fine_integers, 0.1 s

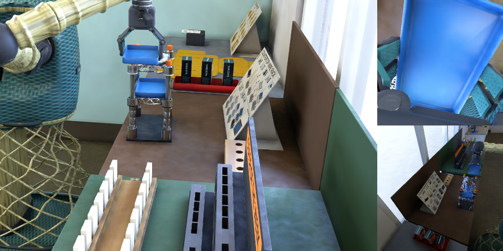R 514 -401 330, 0 -1 -100, -100 -10 0, 108. Base. Camera 747 -2013 753, -4 93 -38, 100 6 5
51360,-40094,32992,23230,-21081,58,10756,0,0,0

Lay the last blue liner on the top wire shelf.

51519,-35176,33351,23096,-21330,-43,10286,7,2,4
